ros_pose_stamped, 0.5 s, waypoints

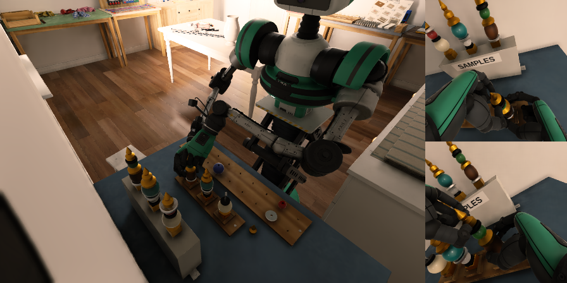R 493 -89 66, 32 88 -34, 94 -35 -1, 33, tips 15 20 124, 24 69 125, 6 69 125, -10 43 56, -22 42 51. L 492 -81 133, 11 -26 -96, -94 -33 -2, 18, tips 17 -24 107, 17 -69 107, 7 -44 74, -9 -40 66, -21 -39 60. Base. Camera 797 381 702, -50 -56 -66, -75 66 1
right_pose: {position: {x: 0.4933, y: -0.0887, z: 0.0665}, orientation: {x: -0.674, y: -0.465, z: -0.469, w: 0.331}}
right_gripper: {position: 0.0333}
right_thumb: {thumb_x: 0.0149, thumb_y: 0.0204, thumb_z: 0.1241}
right_index: {index_x: 0.0236, index_y: 0.0686, index_z: 0.1249}
right_middle: {middle_x: 0.0058, middle_y: 0.0689, middle_z: 0.1253}
right_ring: {ring_x: -0.0102, ring_y: 0.0430, ring_z: 0.0560}
right_little: {little_x: -0.0218, little_y: 0.0415, little_z: 0.0508}
left_pose: {position: {x: 0.4924, y: -0.0813, z: 0.1330}, orientation: {x: 0.807, y: -0.573, z: 0.122, w: 0.071}}
left_gripper: {position: 0.0178}
left_thumb: {thumb_x: 0.0169, thumb_y: -0.0237, thumb_z: 0.1066}
left_index: {index_x: 0.0170, index_y: -0.0692, index_z: 0.1075}
left_middle: {middle_x: 0.0066, middle_y: -0.0439, middle_z: 0.0741}
left_ring: {ring_x: -0.0095, ring_y: -0.0404, ring_z: 0.0659}
left_little: {little_x: -0.0211, little_y: -0.0390, little_z: 0.0600}
base: {forward: 0.0000, left: 0.0000, turn_left: 0.000}

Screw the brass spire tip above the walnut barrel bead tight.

right_pose: {position: {x: 0.4934, y: -0.0887, z: 0.0663}, orientation: {x: -0.673, y: -0.466, z: -0.470, w: 0.331}}
right_gripper: {position: 0.0181}
right_thumb: {thumb_x: 0.0166, thumb_y: 0.0504, thumb_z: 0.1151}
right_index: {index_x: 0.0220, index_y: 0.0547, index_z: 0.1205}
right_middle: {middle_x: 0.0055, middle_y: 0.0554, middle_z: 0.1207}
right_ring: {ring_x: -0.0106, ring_y: 0.0425, ring_z: 0.0556}
right_little: {little_x: -0.0211, little_y: 0.0407, little_z: 0.0513}
left_pose: {position: {x: 0.4933, y: -0.0807, z: 0.1308}, orientation: {x: 0.849, y: -0.511, z: 0.122, w: 0.057}}
left_gripper: {position: 0.0110}
left_thumb: {thumb_x: 0.0176, thumb_y: -0.0286, thumb_z: 0.1066}
left_index: {index_x: 0.0175, index_y: -0.0659, index_z: 0.1076}
left_middle: {middle_x: 0.0066, middle_y: -0.0440, middle_z: 0.0741}
left_ring: {ring_x: -0.0095, ring_y: -0.0406, ring_z: 0.0659}
left_little: {little_x: -0.0209, little_y: -0.0390, little_z: 0.0601}
base: {forward: 0.0001, left: 0.0000, turn_left: 0.000}
